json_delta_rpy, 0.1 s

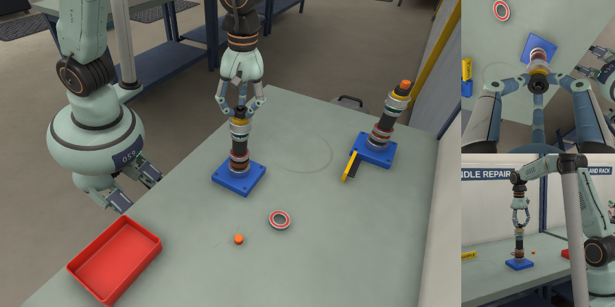R 473 24 240, 0 0 -100, -98 17 0, 30, tips 0 -23 147, 20 11 146, -19 11 146. Base. Camera 708 -458 597, -35 64 -68, 88 48 0

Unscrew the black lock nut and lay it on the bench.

{"arm": {"position": {"x": -0.2, "y": -0.4, "z": 0.0}, "rotation": {"roll": 0.0, "pitch": -0.1, "yaw": -2.7}, "grip": 0.11, "thumb": {"thumb_x": 0.0, "thumb_y": -5.1, "thumb_z": 1.6}, "index": {"index_x": 5.1, "index_y": 4.5, "index_z": 2.0}, "middle": {"middle_x": -5.5, "middle_y": 3.5, "middle_z": 2.0}}}
